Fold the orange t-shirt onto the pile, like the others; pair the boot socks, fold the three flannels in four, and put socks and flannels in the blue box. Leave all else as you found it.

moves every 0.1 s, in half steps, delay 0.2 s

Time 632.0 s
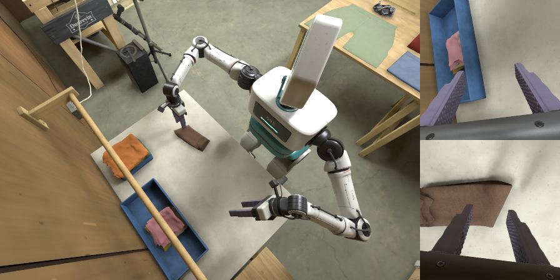C565 R450770402504599484437514577054e482702479 L521738281430571505564560547079e632727262

hold
hold
R497500500
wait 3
R502504499
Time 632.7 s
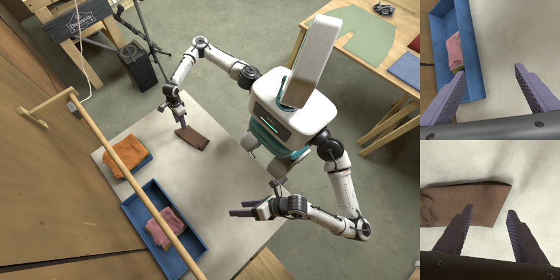C565 R450770402504599485437514577054e481702479 L521738281430571505564560547079e632727262

R502510499
R500520500
R499528498
R500532497
R502532499
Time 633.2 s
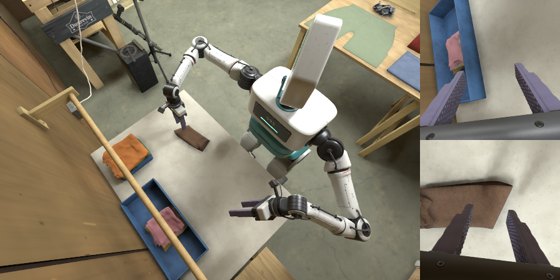C565 R450772401504599485437514577054e481702479 L521738281430571505564560547079e632727262

R500532500
R500532500
R500528497
R502524499
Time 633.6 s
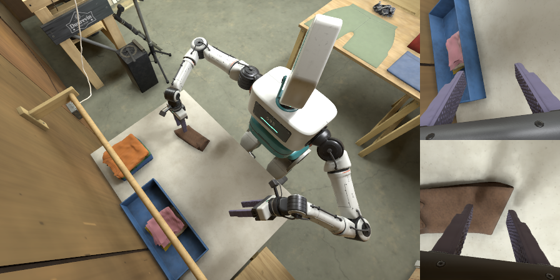C565 R450779401504599485437514577054e481703478 L521738281430571505564560547079e632727262

R500516500
R500510500
hold
R500502500
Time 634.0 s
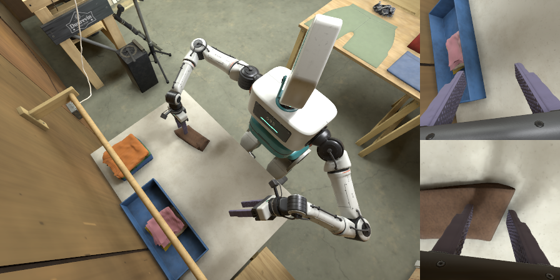C565 R450784401504599485437514577054e480704477 L521738281430571505564560547079e632727262

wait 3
R500502500
R500504500
R500506500
R500506497501500502496
